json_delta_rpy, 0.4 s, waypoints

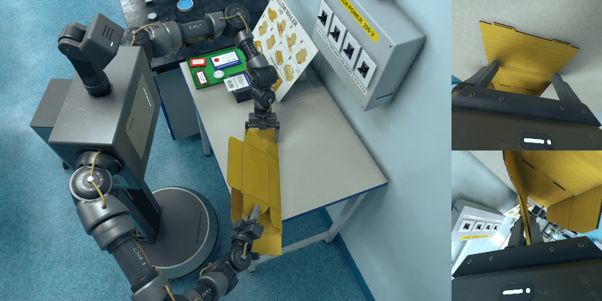R 485 -155 983, 24 93 -28, -69 -4 -72, 14. L 503 195 897, 2 -38 -93, 100 6 0, 109. Base. Camera 484 -594 2121, -9 51 -86, 99 9 -5

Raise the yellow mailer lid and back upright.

{"right": {"position": {"x": -4.6, "y": 0.3, "z": -7.5}, "rotation": {"roll": -0.2, "pitch": -3.5, "yaw": -0.3}}, "left": {"position": {"x": 0.1, "y": 0.0, "z": -11.9}, "rotation": {"roll": 0.3, "pitch": -0.1, "yaw": 0.1}}}
